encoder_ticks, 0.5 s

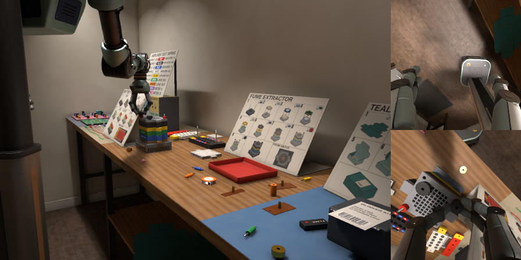R joints 32 -8 68 -7 -100 -78, 583 -170 180, 0 0 -100, 15 99 0, 17, tips 0 -17 145, 12 17 146, -12 16 147. L joints -5 24 123 27 -115 105, 368 309 221, 0 0 -100, 0 -100 0, 126, tips 0 75 145, 12 -74 147, -12 -74 147. Torso joints 891. Base. Camera -797 -615 350, 97 13 -18, 14 -99 0
2416,1954,2821,1970,907,1157,17,0,-17,145,12,17,146,-12,16,147,1989,2326,3452,2356,738,3238,126,0,75,145,12,-74,147,-12,-74,147,891,0,0,2048

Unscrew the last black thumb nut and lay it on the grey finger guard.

2418,1954,2819,1970,909,398,2,0,-12,143,12,14,145,-12,12,145,1989,2325,3453,2356,738,3238,126,0,75,145,12,-74,147,-12,-74,147,891,0,0,2048
